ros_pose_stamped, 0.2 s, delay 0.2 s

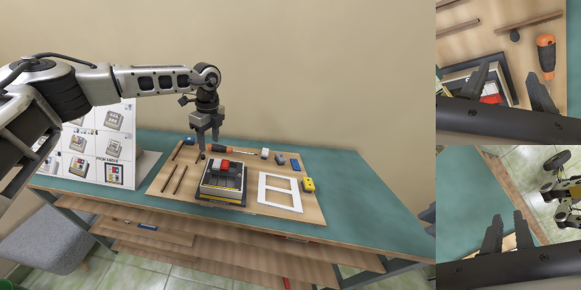R 305 -343 941, 0 1 -100, -94 35 0, 18. L 513 110 910, 0 0 -100, 87 -49 0, 56. Base. Camera 125 14 1207, 78 13 -61, 17 -99 0
right_pose: {position: {x: 0.3046, y: -0.3430, z: 0.9411}, orientation: {x: -0.569, y: 0.822, z: 0.002, w: 0.002}}
right_gripper: {position: 0.0176}
left_pose: {position: {x: 0.5127, y: 0.1101, z: 0.9101}, orientation: {x: -0.863, y: -0.505, z: 0.001, w: 0.001}}
left_gripper: {position: 0.0557}
base: {forward: 0.0000, left: 0.0000, turn_left: 0.000}

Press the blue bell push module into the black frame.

right_pose: {position: {x: 0.3046, y: -0.3431, z: 0.9409}, orientation: {x: -0.569, y: 0.822, z: 0.002, w: 0.002}}
left_pose: {position: {x: 0.5681, y: 0.1725, z: 0.9068}, orientation: {x: -0.972, y: -0.236, z: -0.002, w: 0.000}}
base: {forward: -0.0002, left: 0.0000, turn_left: 0.000}
